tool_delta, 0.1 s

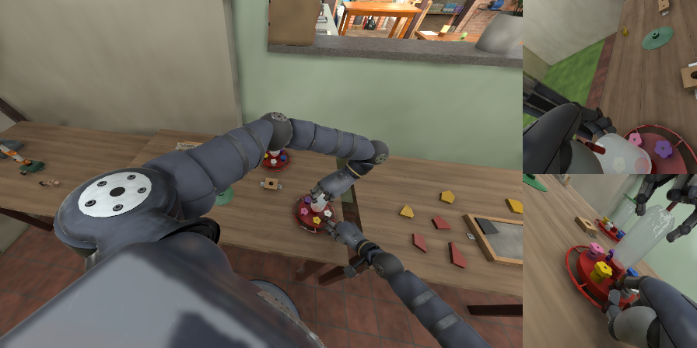R 286 699 242, -11 95 29, -33 -31 89, 0, tips 33 78 94, 29 110 121, 5 40 64, -10 38 58, -22 37 54. L 228 556 336, 0 100 0, 92 0 38, 54, tips 14 -12 124, 24 -81 126, 6 -81 126, -10 -43 55, -22 -42 51. Base. Head 41 52. Camera 1506, 0 79 62, 100 0 0

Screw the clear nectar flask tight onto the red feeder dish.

R499492510505500500500t500500500i498481504m500500500r500500500l501500501 L500501501500500500501t500500500i500500500m500499500r500502503l500501503 B500500500 E499500
